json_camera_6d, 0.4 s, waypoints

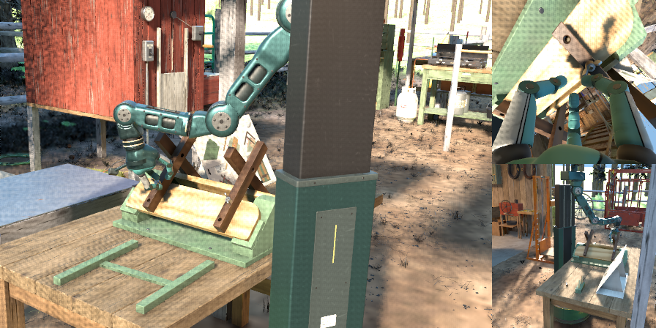R -256 46 1729, 37 55 75, 18 -83 52, 28, tips 0 -22 152, 20 11 152, -19 11 152. Base. Camera 641, 4 -97 -25
{"arm": {"position": [-0.256, 0.046, 1.729], "rotation": [-0.912, 0.056, 0.407, 0.183, -0.832, 0.524], "gripper": 0.028, "thumb": [0.000, -0.022, 0.152], "index": [0.020, 0.011, 0.152], "middle": [-0.019, 0.011, 0.152]}, "base": [0.000, 0.000, 0.000]}

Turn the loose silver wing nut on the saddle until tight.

{"arm": {"position": [-0.282, 0.048, 1.747], "rotation": [-0.907, 0.391, 0.159, -0.204, -0.736, 0.646], "gripper": 0.020, "thumb": [0.000, -0.021, 0.153], "index": [0.018, 0.010, 0.152], "middle": [-0.018, 0.010, 0.152]}, "base": [0.000, 0.000, -0.001]}
